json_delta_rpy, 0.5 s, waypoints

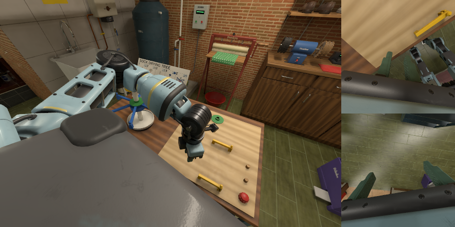R 366 -403 1198, 1 1 -100, 86 51 1, 110. L 346 152 957, 0 0 -100, -66 -75 0, 28. Base. Head 39 44. Camera 107 52 1424, 56 46 -69, 63 -78 0

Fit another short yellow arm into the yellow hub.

{"right": {"position": {"x": 0.2, "y": -0.5, "z": -1.0}, "rotation": {"roll": 0.1, "pitch": 0.1, "yaw": 0.0}}, "left": {"position": {"x": 5.5, "y": -98.3, "z": -46.9}, "rotation": {"roll": -0.2, "pitch": 0.0, "yaw": -35.1}}, "base": {"forward": 0.1, "left": 0.0, "turn_left": 0.0}, "head": {"pan": -0.1, "tilt": -0.1}}
